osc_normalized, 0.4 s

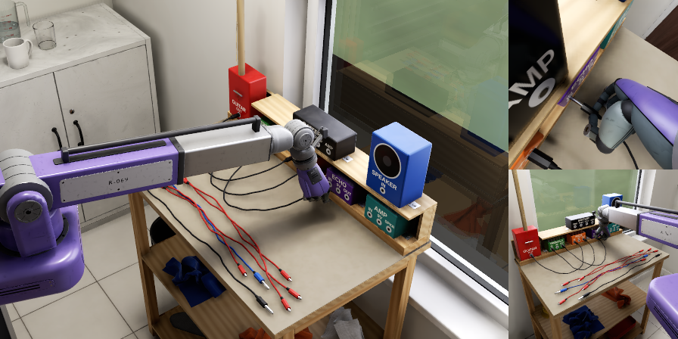R 792 144 879, 5 51 -86, 34 -82 -47, 0, tips 18 38 103, 19 60 104, 7 33 70, -8 29 64, -17 31 57. Base. Camera 227 -1182 2053, 22 76 -61, 96 -28 0

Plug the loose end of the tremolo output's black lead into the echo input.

[0.095, 0.026, 0.014, 0.008, 0.021, -0.011, 1.00, 0.000, 0.000, 0.000, 0.000, 0.000, 0.000, 0.000, 0.000, 0.000, 0.000, 0.000, 0.000, 0.000, 0.000, 0.000, 0.000, 0.000, 0.000]
